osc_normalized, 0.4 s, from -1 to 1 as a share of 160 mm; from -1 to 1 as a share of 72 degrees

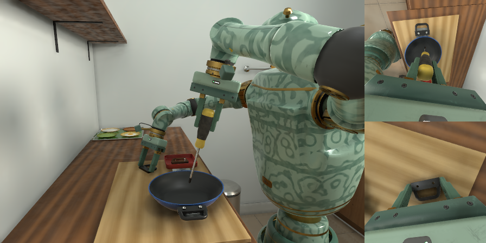R 563 -214 28, 37 19 -91, 46 -89 0, 71. L 436 143 263, 23 -8 -97, 88 -40 25, 29. Base. Camera 621 698 384, -22 -96 -19, -97 22 -1

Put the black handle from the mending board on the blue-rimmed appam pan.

[-0.005, -0.002, 0.068, 0.000, 0.000, 0.000, -0.11, 0.000, 0.000, 0.000, 0.000, 0.000, 0.000, 0.65, 0.000, 0.000, 0.000]
